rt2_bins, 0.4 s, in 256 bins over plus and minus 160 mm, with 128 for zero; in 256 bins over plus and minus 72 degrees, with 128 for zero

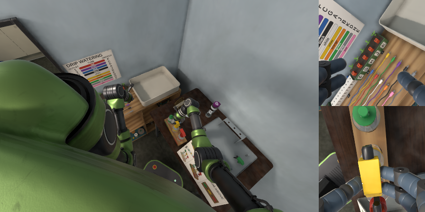R 487 99 197, 0 0 -100, 81 -59 0, 17, tips 0 -17 144, 12 16 146, -12 17 146. L 397 484 437, 46 63 -62, 15 -75 -65, 66, tips 0 42 145, 12 -41 147, -12 -41 146. Base. Camera 92 36 1069, 45 26 -86, 50 -87 0

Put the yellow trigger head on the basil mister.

0 128 128 121 128 128 128 251 128 128 128 128 128 128 128 128 128 128 128 128 128 128 128 121 128 128 128 128 128 128 128 128 128 128 128 128
